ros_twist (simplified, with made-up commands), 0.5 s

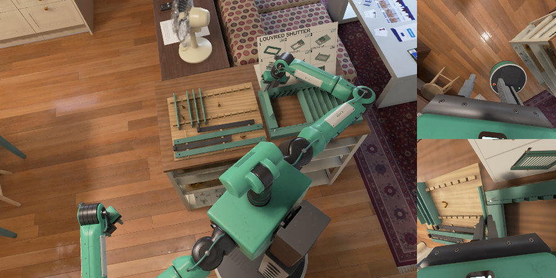R 432 -558 122, 24 26 -94, -59 -73 -35, 6. L 424 419 270, 0 0 -100, -1 -100 0, 52. Base. Camera -121 288 1504, 38 -28 -88, -73 -67 -10

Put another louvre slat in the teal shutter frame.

right_twist: {linear: {x: -0.204, y: -0.165, z: -0.015}, angular: {x: 0.26, y: -0.16, z: 0.04}}
right_gripper: {position: 0.000}
left_twist: {linear: {x: 0.000, y: -0.001, z: 0.000}, angular: {x: 0.00, y: 0.00, z: 0.00}}
left_gripper: {position: 0.052}
cmd_vel: {linear: {x: 0.000, y: 0.000}, angular: {z: 0.000}}
